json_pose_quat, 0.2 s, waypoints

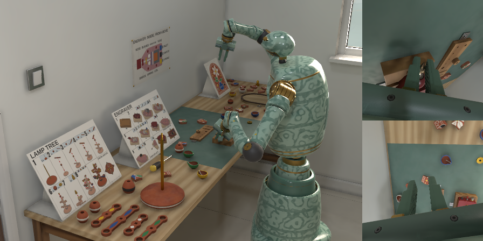R 453 -331 376, 20 -17 -96, -98 1 -20, 21. L 403 95 53, 36 -53 -77, 82 -22 53, 10. Base. Camera 117 2371 1079, 20 -91 -38, -98 -21 1
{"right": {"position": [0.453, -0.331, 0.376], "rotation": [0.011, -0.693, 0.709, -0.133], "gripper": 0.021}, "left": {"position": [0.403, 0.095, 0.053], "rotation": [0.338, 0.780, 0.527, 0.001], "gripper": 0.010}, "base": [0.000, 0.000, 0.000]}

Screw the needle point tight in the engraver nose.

{"right": {"position": [0.454, -0.331, 0.376], "rotation": [0.011, -0.692, 0.709, -0.134]}, "left": {"position": [0.402, 0.095, 0.052], "rotation": [0.424, 0.761, 0.484, 0.082], "gripper": 0.007}}
